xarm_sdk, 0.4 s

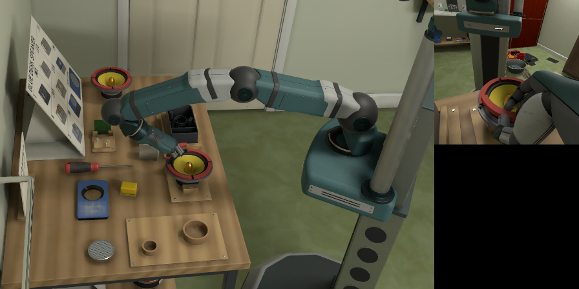R 530 190 90, -10 -56 -82, -98 20 -2, 1, tips 18 35 106, 19 57 107, 7 44 67. Base. Camera -5 1464 1278, 23 -73 -64, -92 -38 10
arm.set_servo_cartesian([529.6, 190.0, 90.2, -178.5, -34.7, -102.6])
arm.set_gripper_position(8)
arm.move_thumb(17.9, 34.7, 106.1)
arm.move_index(18.6, 57.2, 107.3)
arm.move_middle(6.6, 43.9, 67.1)
base.move(0.0, 0.0, 0.0)

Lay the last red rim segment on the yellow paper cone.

arm.set_servo_cartesian([528.6, 190.1, 85.2, -179.8, -34.4, -101.2])
arm.set_gripper_position(4)
arm.move_thumb(18.0, 36.7, 106.1)
arm.move_index(19.5, 55.0, 106.1)
arm.move_middle(6.6, 43.5, 67.8)
